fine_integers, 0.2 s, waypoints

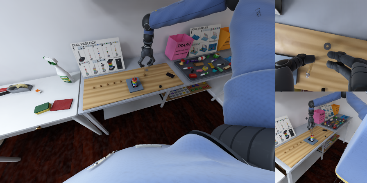R 832 -253 84, -1 1 -100, 22 -98 -2, 32, tips 0 -28 159, 15 27 161, -15 27 160. Base. Camera 131 -21 636, 59 -13 -79, -21 -98 0
83192,-25319,8409,-31086,-3433,199,3215,0,-2799,15874,1517,2660,16055,-1517,2673,16008,0,0,0

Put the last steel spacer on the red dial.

85044,-26913,5127,-31130,-3429,32,3233,0,-2793,15884,1517,2646,16063,-1517,2652,16061,4,0,0
